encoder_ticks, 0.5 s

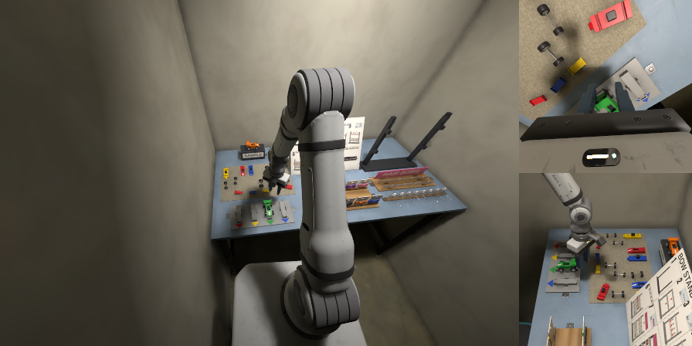R joints -6 32 121 0 28 38, 503 46 886, -1 0 -100, -53 -85 1, 32. Torso joints 532. Base. Head -3 48. Camera 3 146 1563, 67 -3 -74, -5 -100 0
1980,2414,3421,2048,2364,2481,32,532,0,0,2048,2014,2590

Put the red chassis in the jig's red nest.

2053,2480,3309,2049,2412,2980,19,532,0,0,2048,2014,2590
